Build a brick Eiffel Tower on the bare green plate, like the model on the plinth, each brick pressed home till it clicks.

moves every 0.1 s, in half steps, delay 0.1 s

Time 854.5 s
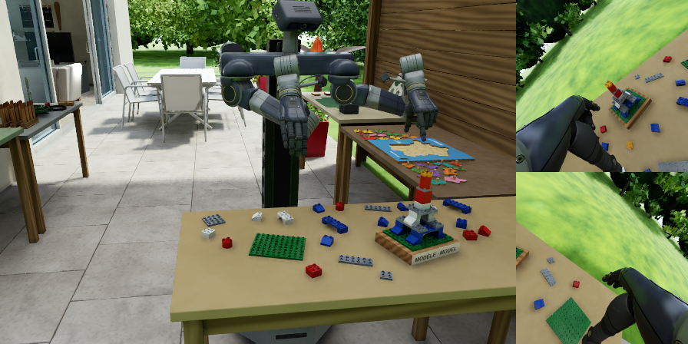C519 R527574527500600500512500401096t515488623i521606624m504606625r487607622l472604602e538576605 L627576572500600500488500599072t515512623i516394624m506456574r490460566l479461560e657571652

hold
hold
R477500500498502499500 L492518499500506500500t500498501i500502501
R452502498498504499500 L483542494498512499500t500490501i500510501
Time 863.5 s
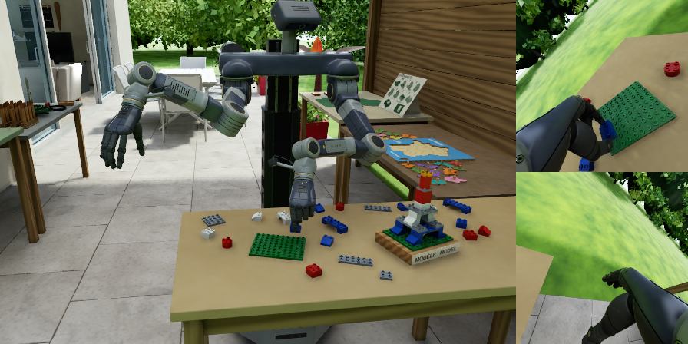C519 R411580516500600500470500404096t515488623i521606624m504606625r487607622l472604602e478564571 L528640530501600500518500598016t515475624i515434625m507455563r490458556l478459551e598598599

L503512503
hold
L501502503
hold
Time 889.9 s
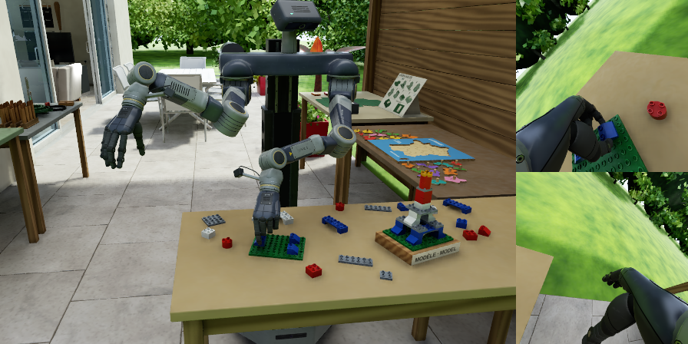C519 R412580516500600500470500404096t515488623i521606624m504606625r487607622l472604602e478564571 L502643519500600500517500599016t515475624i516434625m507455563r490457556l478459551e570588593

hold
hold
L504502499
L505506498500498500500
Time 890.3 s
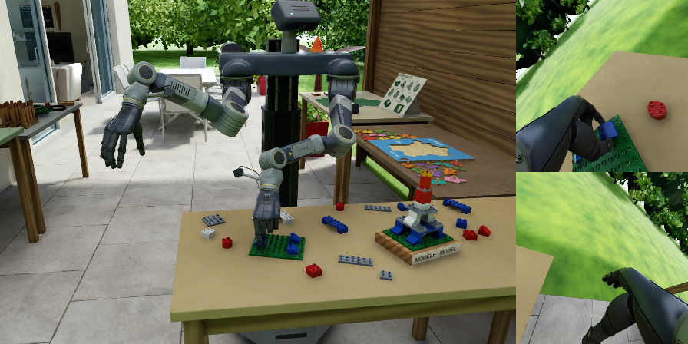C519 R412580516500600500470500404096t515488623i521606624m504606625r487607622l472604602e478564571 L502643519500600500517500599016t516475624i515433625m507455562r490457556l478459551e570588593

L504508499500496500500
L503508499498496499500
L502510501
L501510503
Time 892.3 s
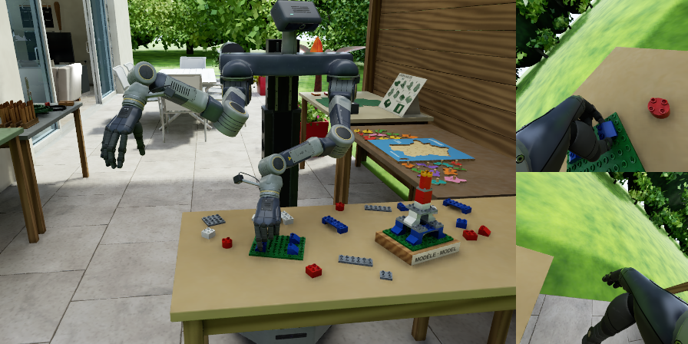C519 R412580516500600500471500404096t515488623i521606624m504606625r487607622l472604602e478564571 L502647518500600499515501599014t515473624i516434625m507455563r490457556l478459551e569589593

L502526507
L502528505t505462483i507539481
L504526506t505465485i507537483
L504518506t503471489i505531487
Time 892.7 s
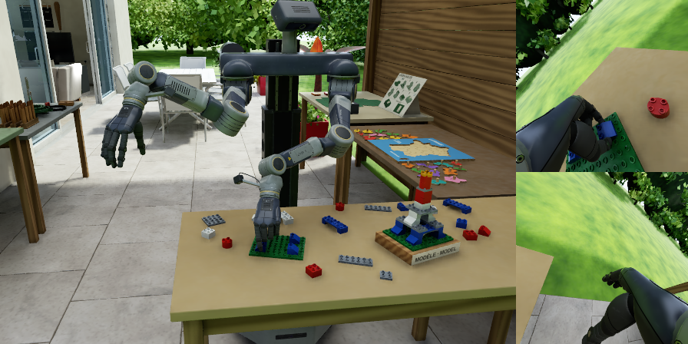C519 R412579517500600500471500404096t515488623i521606624m504606625r487607622l472604602e478564571 L502647518500600498515502599014t515473624i515433625m507455562r490457556l478459551e569589593

L504512506t503479494i504523493
L502508505t501493498i501508498
L502504505t499500500i499499500
L502502505t499501500i499498500
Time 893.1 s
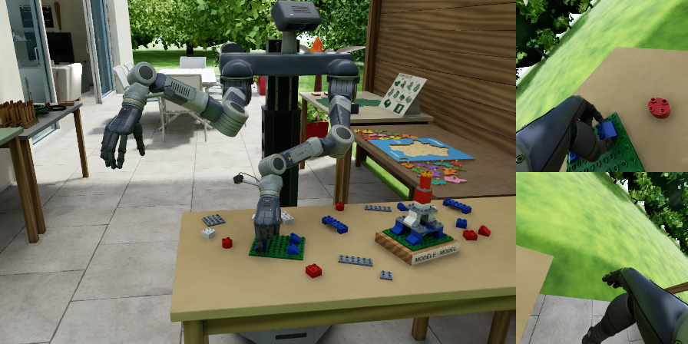C519 R412580516500600500470500404096t515488623i521606624m504606625r487607622l472604602e477564571 L502647518500600499515501599015t515474624i516433625m507455562r490457556l478459551e569589593

L503498503t500503500i500497500
L502494501t500504500i500497500
L502490501t500509500i500492500m500501505r500502504l500500503
Lt500507500i500494500m500501506r500501504l500501503
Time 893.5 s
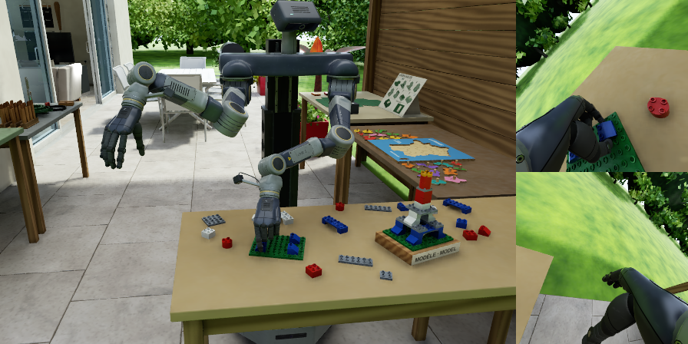C519 R412580516500600500470500404096t515488623i521606624m504606625r487607622l472604602e478564571 L502647518500600500515500599020t514477624i515429625m507455562r490457556l478459551e569589593

Lt500504500m500499507r500502507l501502506
Lt501501501m500500506l500501504
Lm500500505r500500504l500500503
L501494503m500501504r500500502l500500502
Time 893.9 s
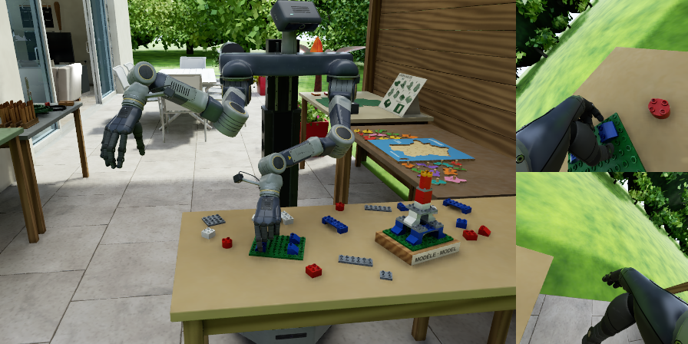C519 R412580516500600500470500404096t515488623i521606624m504606625r487607622l472604602e478564571 L502646518500600500515500599029t515483624i515423625m507456571r490460563l478460557e569588593

L501476503r500500502
L505456504500502500500
L521446514500512500500r500500502l501500501
L540448525500522500500
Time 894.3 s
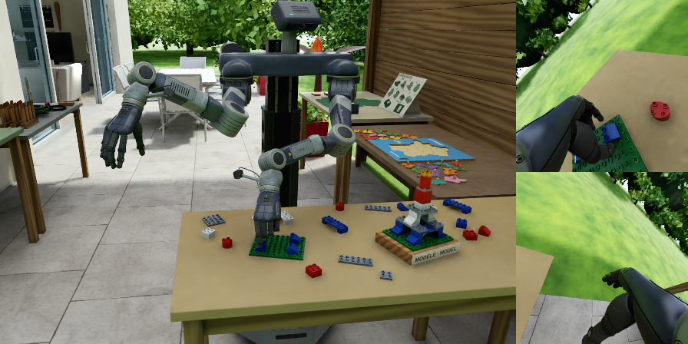C519 R412580516500600500470500404096t515488623i521606624m504606625r487607622l472604602e478564571 L503640519500600500517500599029t515483625i515423625m507456574r490459565l478460558e574587592

L555462532500532500500e586514503
L559478536502536501500l500501501e587518512
L561490536502538501500e582522520
L561496538500538500500e576522525
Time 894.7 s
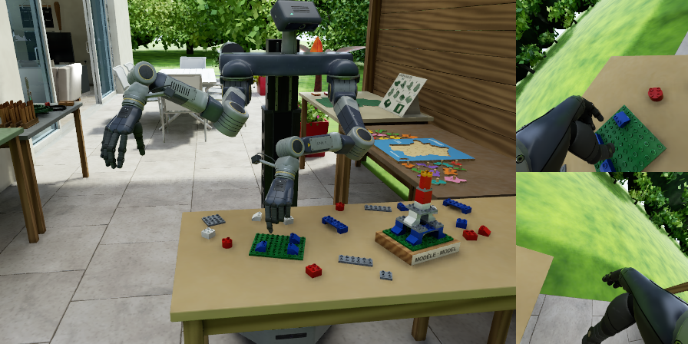C519 R412580516500600500471500404096t515488623i521606624m504606625r487607622l472604602e478564571 L514633525500600500539500592029t515483625i515423625m507456574r490459566l479461559e592592594

L561498538500538500500
L561500538502538501500
L561500536502538501500
L561500536500538500500
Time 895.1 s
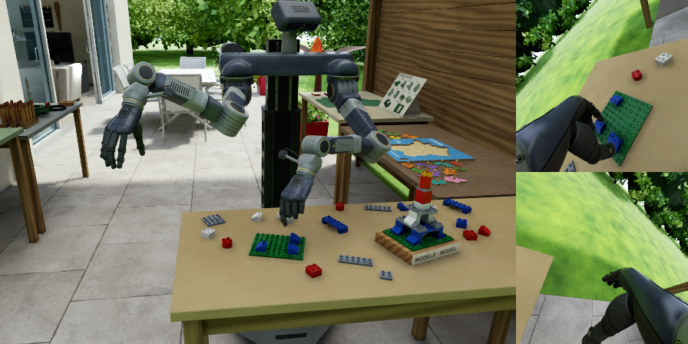C519 R412580516500600500470500404096t515488623i521606624m504606625r487607622l472604602e478564571 L527633533500600500564501577029t515483625i515423625m507456574r490459566l478461560e607596601

L563500537501538498500
L563500539501538498500
L561500538500538500500e543502530
L561502536502538501500e539498527
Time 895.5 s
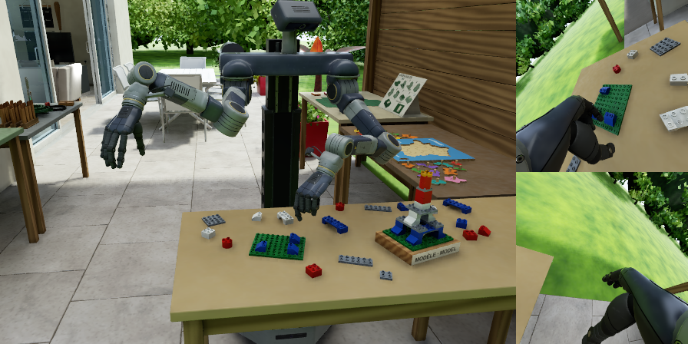C519 R412580516500600500470500404096t515488623i521606624m504606625r487607622l472604602e478564571 L539633540500600499581500559029t515483625i515423625m507456574r490459566l478461560e615598607

L561500536502538501500
L561500536500538500500
L559500536500538500500
L559502536501538498500
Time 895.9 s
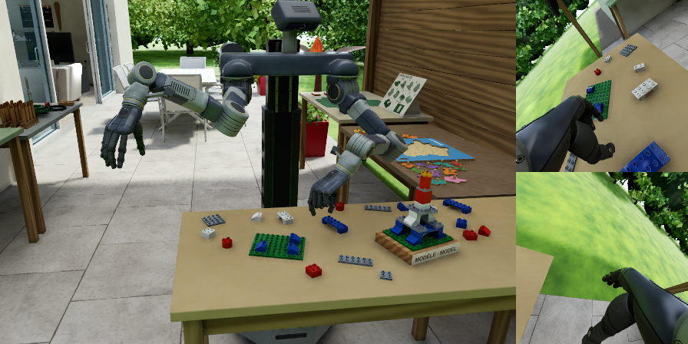C519 R412580516500600500470500404096t515488623i521606624m504606625r487607622l472604602e478564571 L554633548499600500595501530029t515483625i515423625m507456574r490459566l478461560e625599615

L561502536501538498500
L561500536500538500500
L561500538500538500500e523488512
L561500538501538498500e524484511
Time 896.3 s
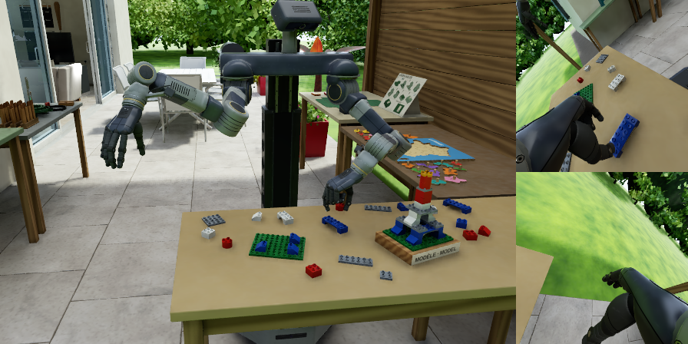C519 R412580516500600500470500404096t515488623i521606624m504606625r487607622l472604602e478564571 L566634555499600500600501505029t515483625i515423625m507456574r490459566l478461560e629599618

L561502536501538498500e520486509
L559502536502538501500
L559500538502538501500
L559500538501538498500
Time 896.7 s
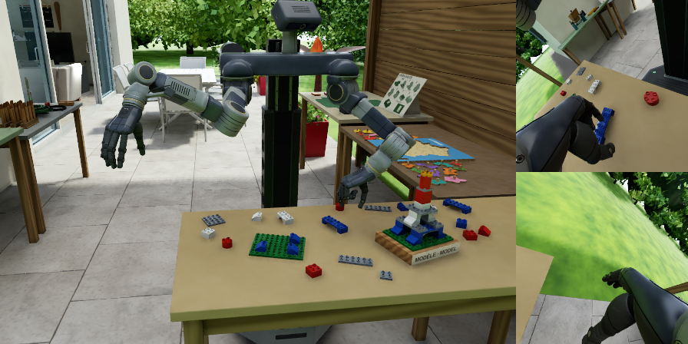C519 R412580516500600500470500404096t515488623i521606624m504606625r487607622l472604602e478564571 L579634563499600500597501477029t515483625i515423625m507456574r490459566l478461560e634597622

L559500536501538498500
L559500536500538500500e525472507
L559502538500536500500e537454509
L561502538501536498500e540444508
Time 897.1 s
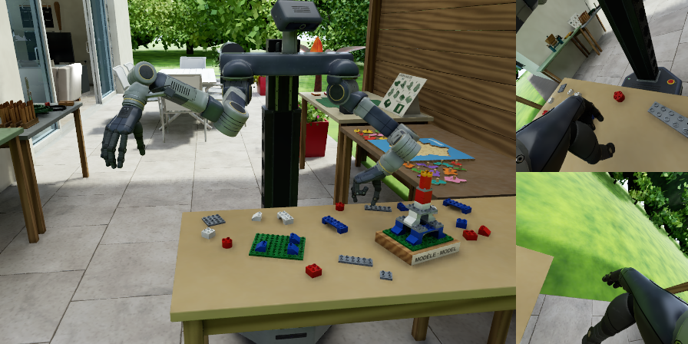C519 R412580516500600500470500404096t515488623i521606624m504606625r487607622l472604602e478564571 L594634571499600500585500447029t515483625i515423625m507456574r490459566l478461560e640590625

L561500536501538498500e534442506
L559500536500538500500e530442504
L559500538500538500500e528440506
L559500538500538500500e525438507
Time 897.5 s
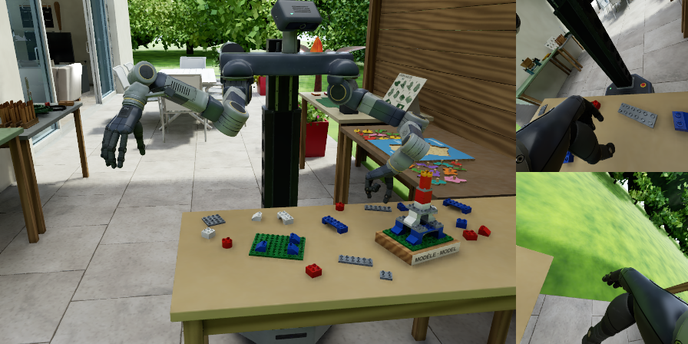C519 R412580516500600500470500404096t515488623i521606624m504606625r487607622l472604602e478564571 L607635579500600500567500425029t515483625i515423625m507456574r490459566l478461560e648578628

L559500538500538500500e521438505
L559500538502536501500e518436504
L559500536502536501500e514444509
L558500535500538500500e509464510
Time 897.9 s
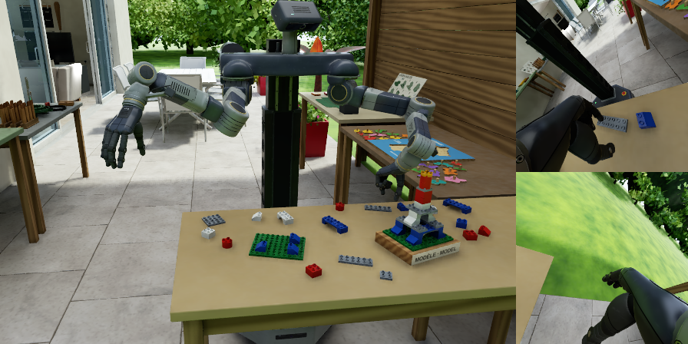C519 R412580516500600500470500404096t515488623i521606624m504606625r487607622l472604602e478564571 L619635586500600500546500411029t515483625i515423625m507456574r490459566l478461560e652567629

L556504534501536498500e510480520
L550508532501532498500e507478511
L538516526500524500500e504474506
L524522515500516500500e499488496
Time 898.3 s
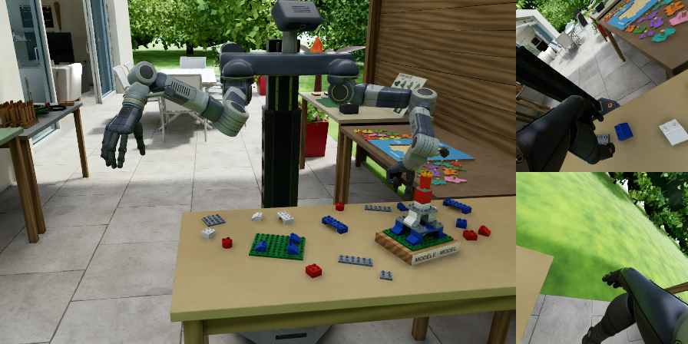C519 R412580516500600500471500404096t515488623i521606624m504606625r487607622l472604602e478564571 L631636593500600500521500402029t515483625i515423625m507456574r490459566l478461560e654560633

L510518508
L501510503
L499504502
L499502502
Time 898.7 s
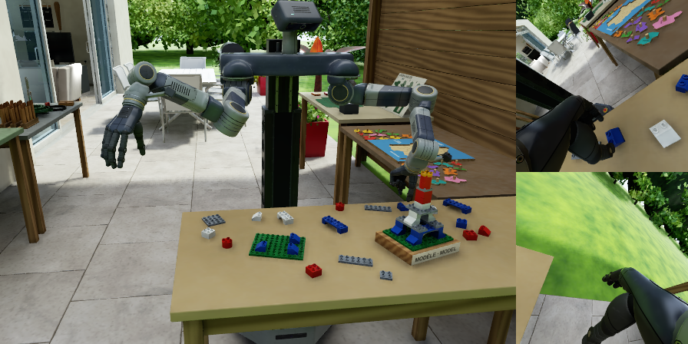C519 R412580516500600500470500404096t515488623i521606624m504606625r487607622l472604602e477564571 L634640595500600500514500401029t515483625i515423625m507456574r490459566l478461560e654559633

hold
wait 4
L497500501
hold
hold
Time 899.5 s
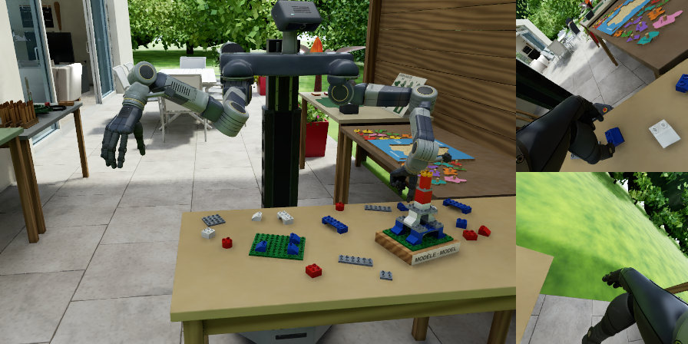C519 R412580516500600500470500404096t515488623i521606624m504606625r487607622l472604602e478564571 L634640595500600500514500401029t515483625i515423625m507456574r490459566l478461560e654559633

hold
L497510497500502500500
L496522494500504500500
L495528496
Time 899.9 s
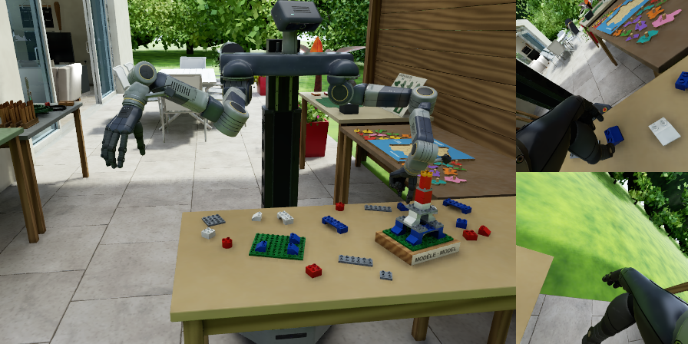C519 R412580516500600500470500404096t515488623i521606624m504606625r487607622l472604602e478564571 L634642594500600501513501401029t515483625i515423625m507456574r490459566l478461560e654560633

L498528499t500495500i500504500
L499522502t500488500i500512500
L499514502t500495499i501504500r500500499
L499508502t500498500i500502500
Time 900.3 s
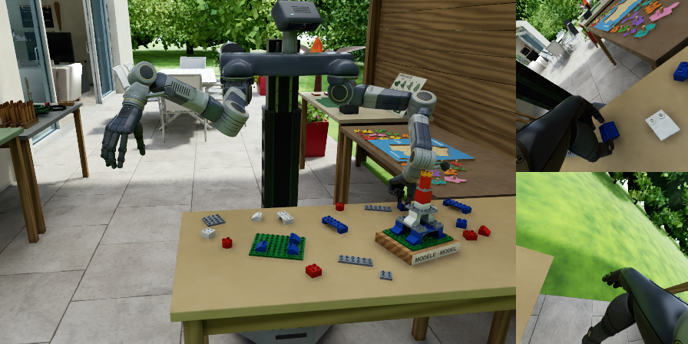C519 R412580516500600500470500404096t515488623i521606624m504606625r487607622l472604602e478564571 L633648594500600501513501401018t515476625i515430625m507456574r490459566l478461560e653564631

L499504502t500498499i500503499
Lt501492499i501509499m500500499r500500499l500499499
Lt501486497i502514497m500500497r500500497l501500497
Lt501485497i502514497l501499497
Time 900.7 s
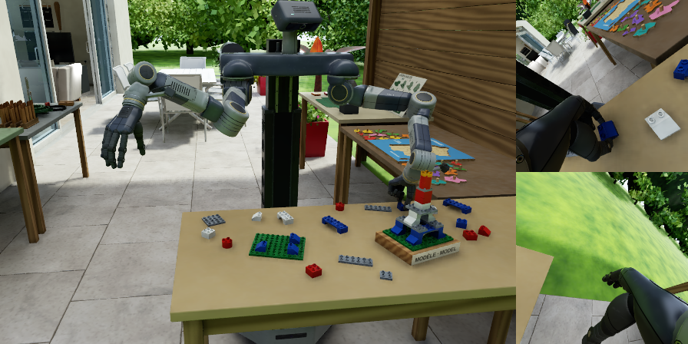C519 R412580516500600500470500404096t515488623i521606624m504606625r487607622l472604602e478564571 L633649594500600501513501401015t515475624i516432625m507456573r490459565l478461559e653565631

Lm500500497r500500497
Li501514496m500500497r500500497l501499497
Lt501486496m500500497
L499496502m500500497r500500497
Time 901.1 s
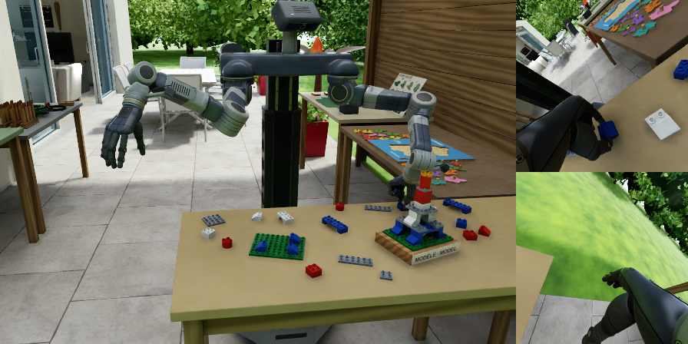C519 R412580516500600500470500404096t515488623i521606624m504606625r487607622l472604602e478564571 L633648594500600501513501401015t515474624i515433625m507456569r490459561l479460555e653565631

L499476502m500500497r500499497l500500498e502484501
L497456503500498500500e505468504
L480448503500490500500m500500497r500499497l500500498
L459450502500480500500
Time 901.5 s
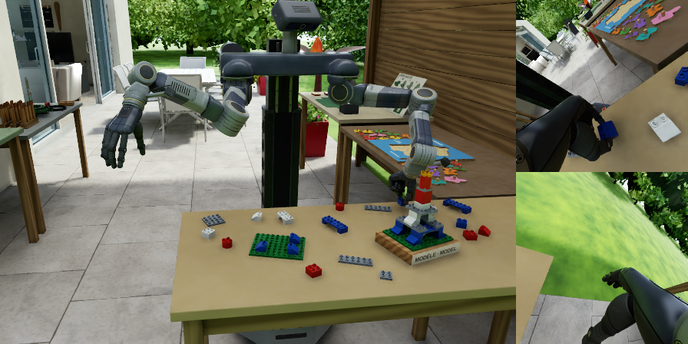C519 R412580516500600500470500404096t515488623i521606624m504606625r487607622l472604602e478564571 L631641594500600500516500401015t515474624i515433625m507456566r490459558l479460553e654560632

L442466501500470500500
L432488500500464500500m500499498r499499499l500499499
L429498498500462500500e497518497
L429498496500462500500e497514497
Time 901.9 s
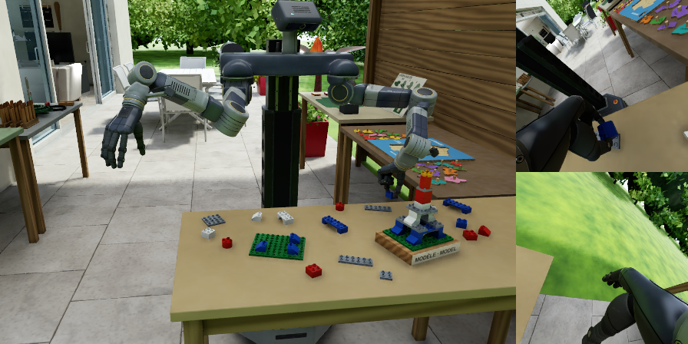C519 R412580516500600500470500404096t515488623i521606624m504606625r487607622l472604602e478564571 L618637594500600500540500408015t515474624i515433625m507455563r490458557l478459551e654562632

L430498494499462502500e497516497
L430498494499460502500e497516497
L431498493500460500500e497514497
L431498491500462500500e496516494
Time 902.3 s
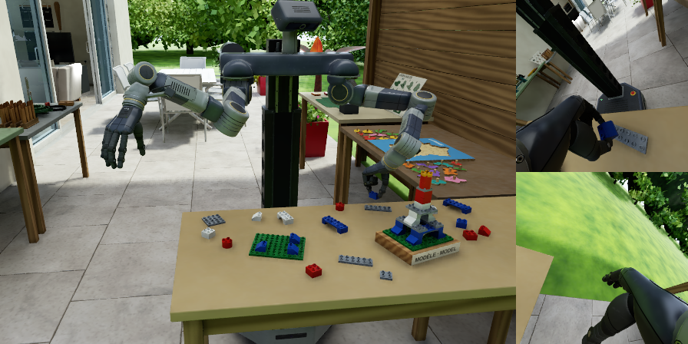C519 R412580516500600500470500404096t515488623i521606624m504606625r487607622l472604602e478564571 L602636592500600501565500424015t515474624i515433625m507455563r490458556l478459551e653564632

L434498489499462502500e496514494
L434496488497462501500
L435496486498462499500
L435498486500462500500
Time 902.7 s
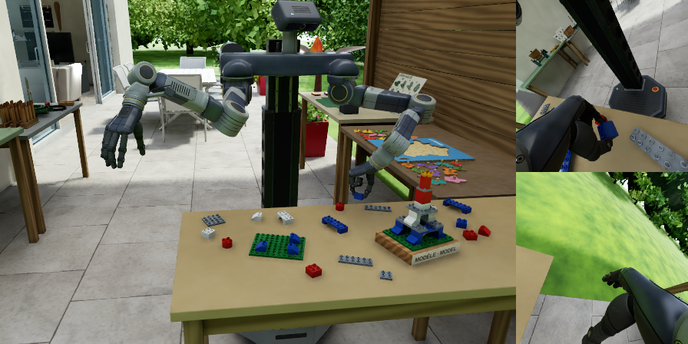C519 R412580516500600500470500404096t515488623i521606624m504606625r487607622l472604602e478564571 L590636589500600500582500443015t515474624i515433625m507455563r490458556l478459551e652567631

L436498484499462502500e492510487
L436498482499462502500
L439498481500462500500
L439498481500462500500
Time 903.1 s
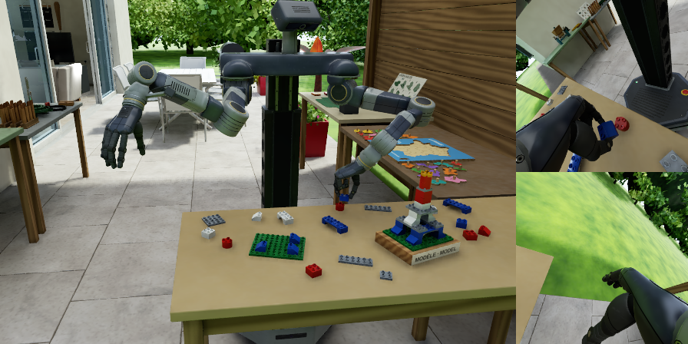C519 R412580516500600500470500404096t515488623i521606624m504606625r487607622l472604602e478564571 L575636585500600501595500468015t515474624i515433625m507455563r490458556l478459551e651569628

L440498479498462499500e488498474
L440498477497462501500e485492469
L441496475499462502500
L442496473499462502500
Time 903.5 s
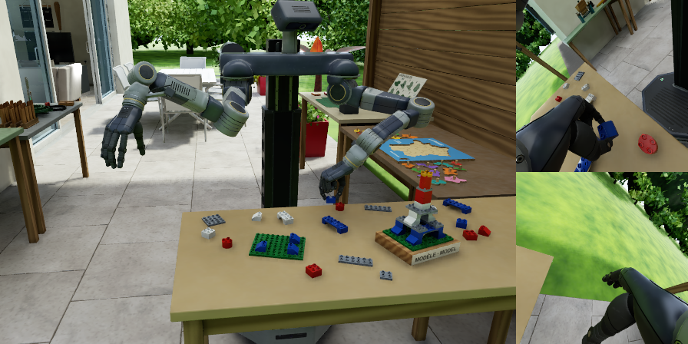C519 R412580516500600500470500404096t515488623i521606624m504606625r487607622l472604602e478564571 L562636580500600500600500496015t515474624i515433625m507455563r490458556l478459551e648569623

L442498471498462499500
L442498471498460499500e469474449
L443498469500460500500e462470444
L444498467500462500500
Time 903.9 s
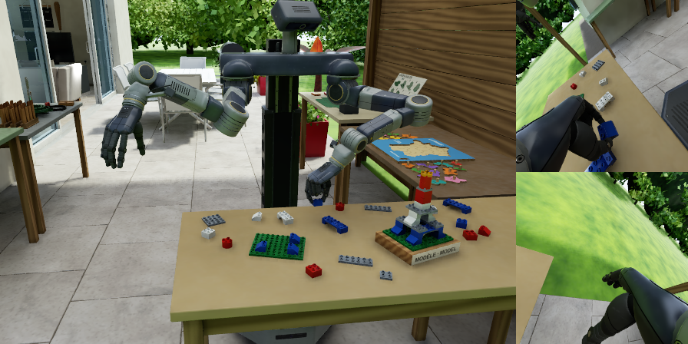C519 R412580516500600500470500404096t515488623i521606624m504606625r487607622l472604602e478564571 L549635573500600500597500525015t515474624i515433625m507455563r490458556l478459551e643565613

L444498466499462502500
L447496464499460502500
L447496464499460502500
L446496462500460500500
